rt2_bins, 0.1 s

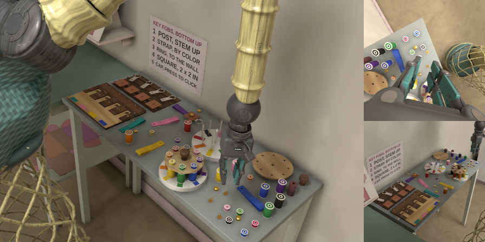R 397 -565 165, -1 0 -100, -63 77 0, 26. Base. Camera -363 -900 905, 68 46 -57, 60 -79 7

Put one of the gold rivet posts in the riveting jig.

0 126 131 112 128 128 149 205 128 128 128
